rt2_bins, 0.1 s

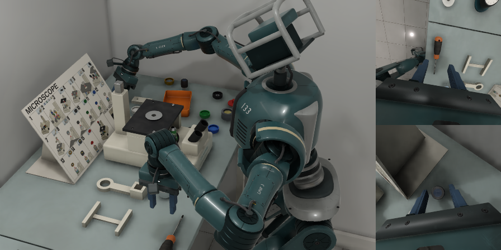R 636 -427 41, 41 30 -86, 60 -80 0, 52. L 333 318 177, 1 0 -100, 95 -30 1, 48. Base. Camera 142 1357 1161, 9 -82 -56, -99 -11 -1

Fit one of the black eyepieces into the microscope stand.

0 128 128 128 128 128 128 228 128 128 128 128 128 128 143 128 128 128
